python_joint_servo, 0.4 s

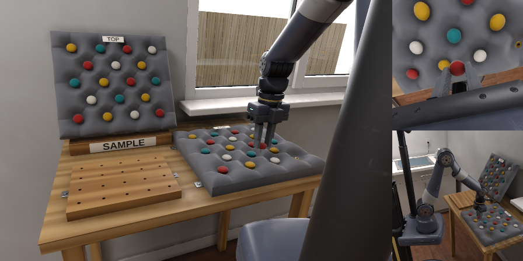R joints -9 29 102 1 48 -14, 441 61 75, 0 1 -100, 37 -93 -1, 28. Torso joints 542. Base. Camera -195 273 359, 93 -2 -37, -1 -100 5
arm.servo_j([-0.150, 0.514, 1.783, 0.017, 0.842, -0.236])
arm.gripper.move(0.028)
torso.move(0.542)
base.move(0.000, 0.000, 0.000)

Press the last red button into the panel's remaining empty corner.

arm.servo_j([0.084, 0.567, 1.692, 0.008, 0.879, -0.464])
arm.gripper.move(0.021)
